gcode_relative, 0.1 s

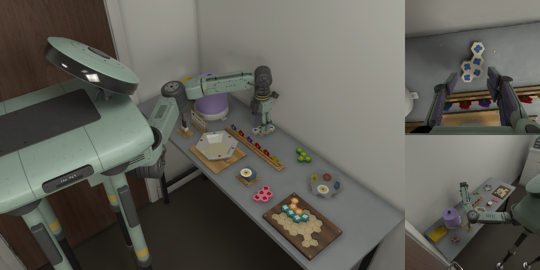R 791 101 54, 1 0 -100, 1 -100 0, 62. Base. Camera -10 -869 1131, 34 65 -67, 86 -50 -5

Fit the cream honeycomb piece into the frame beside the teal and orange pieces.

G91 G1 X0.0 Y0.0 Z-7.5 A0.0 B0.0 C-0.3 S62.2
